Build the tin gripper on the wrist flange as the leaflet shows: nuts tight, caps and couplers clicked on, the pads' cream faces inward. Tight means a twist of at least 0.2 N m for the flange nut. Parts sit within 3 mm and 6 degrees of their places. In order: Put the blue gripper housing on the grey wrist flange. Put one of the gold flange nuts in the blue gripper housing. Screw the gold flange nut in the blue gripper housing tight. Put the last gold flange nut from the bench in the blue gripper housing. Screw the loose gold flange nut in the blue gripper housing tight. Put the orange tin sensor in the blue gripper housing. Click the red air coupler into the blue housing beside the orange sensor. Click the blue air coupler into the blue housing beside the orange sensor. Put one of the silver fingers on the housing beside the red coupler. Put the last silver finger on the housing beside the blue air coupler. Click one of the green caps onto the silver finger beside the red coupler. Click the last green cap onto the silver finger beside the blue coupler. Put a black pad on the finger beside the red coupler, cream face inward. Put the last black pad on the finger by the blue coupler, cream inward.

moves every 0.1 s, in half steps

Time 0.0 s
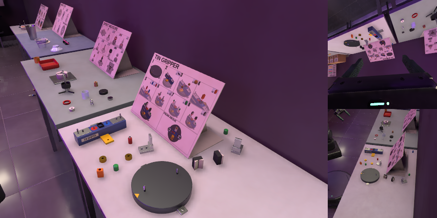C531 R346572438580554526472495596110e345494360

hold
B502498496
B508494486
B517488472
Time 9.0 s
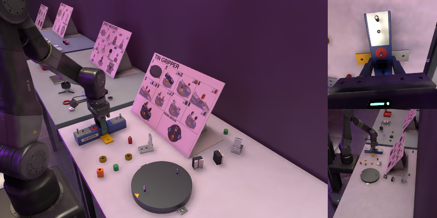C531 R440648454500600500440500580048e406517406

R504454491500508500500
R516442468500518500500
R529438442500530500500
R538450428502536500500
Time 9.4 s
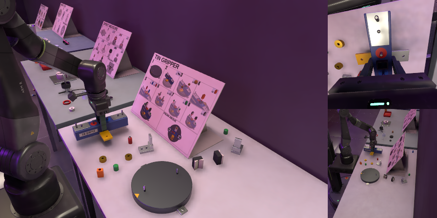C531 R444637447500600500452500588048e402515393

R539468424500536500500
R539480424498536500500
R538484426498538500500
R540486430500538498500
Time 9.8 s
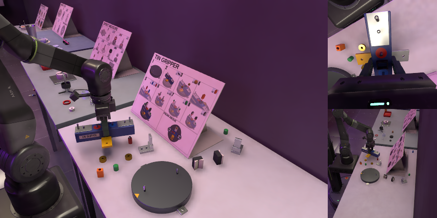C531 R452633430499600500478500598048e398515384

R541486434500536498500
R542486437498536500500
R546486439498538500500
R548486442500538500500
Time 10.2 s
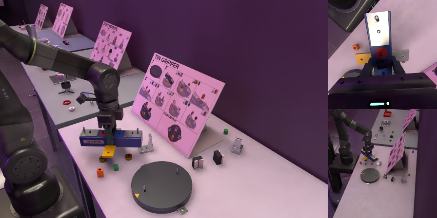C531 R461631416500600500506500600048e397515384

R550486442500538500500
R551486444498536498500
R555486447498536498500
R556486449498538500500
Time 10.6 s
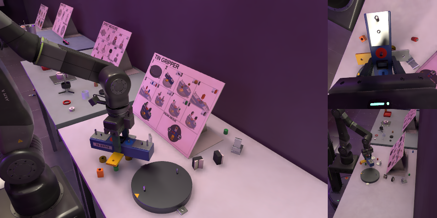C531 R472629404500600500534500594048e400515386

R562486453498538500500
R566486453498536500500
R568486454500536498500
R572488452500538498500
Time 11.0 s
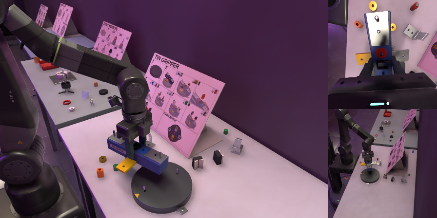C531 R486627394500600500559500581048e410516389

R574492451498538500500
R574506453498536500500
R567518456500532498500
R544528470500522498500
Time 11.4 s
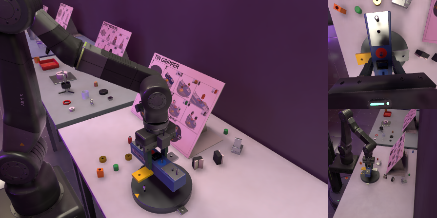C531 R501629384500600500579500562048e425518389

R521530486500512498500
R505518497
hold
R498494502498500500500
